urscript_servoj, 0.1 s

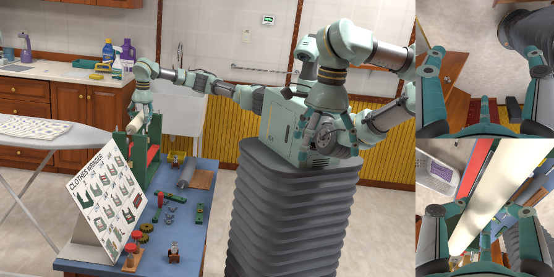R joints 84 73 -70 77 -141 129 -16, 447 -576 269, -1 0 -100, -89 46 1, 46, tips 0 -38 147, 21 18 144, -22 18 144. L joints 14 130 13 108 -87 125 -112, 271 407 528, 0 0 -100, 0 -100 0, 142, tips 0 82 147, 71 -41 147, -71 -41 147. Torso joints 428. Base. Camera 848 1089 840, -38 -86 -35, -93 37 9
servoj([1.4606, 1.2819, -1.2280, 1.3469, -2.4644, 2.2546, -0.2818]) # right
rq_move(172) # right
set_thumb([0.000, -0.038, 0.147]) # right
set_index([0.021, 0.018, 0.144]) # right
set_middle([-0.022, 0.018, 0.144]) # right
servoj([0.2472, 2.2693, 0.2183, 1.8911, -1.5187, 2.1847, -1.9483]) # left
rq_move(0) # left
set_thumb([0.000, 0.082, 0.147]) # left
set_index([0.071, -0.041, 0.147]) # left
set_middle([-0.071, -0.041, 0.147]) # left
set_torso([0.428])
set_base([0.000, 0.000, 0.0000])

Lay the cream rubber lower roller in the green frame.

servoj([1.4646, 1.2839, -1.2270, 1.3533, -2.4664, 2.2585, -0.2801]) # right
rq_move(199) # right
set_thumb([0.000, -0.016, 0.140]) # right
set_index([0.009, 0.005, 0.138]) # right
set_middle([-0.010, 0.006, 0.138]) # right
servoj([0.2512, 2.2682, 0.2157, 1.8924, -1.5201, 2.1858, -1.9497]) # left
set_base([0.000, 0.000, -0.0004])
